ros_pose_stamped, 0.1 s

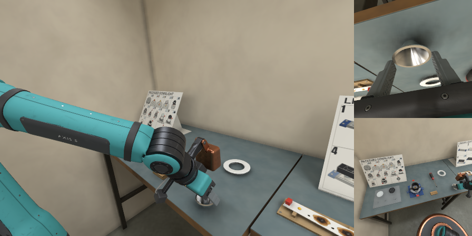R 441 -171 41, 52 5 -85, -10 99 0, 61. Camera 176 -485 399, 51 81 -28, 83 -55 -11
pose: {position: {x: 0.4411, y: -0.1714, z: 0.0406}, orientation: {x: -0.050, y: 0.961, z: 0.013, w: 0.270}}
gripper: {position: 0.0613}

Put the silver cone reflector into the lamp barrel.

pose: {position: {x: 0.4414, y: -0.1710, z: 0.0461}, orientation: {x: -0.050, y: 0.961, z: 0.013, w: 0.270}}
gripper: {position: 0.0598}
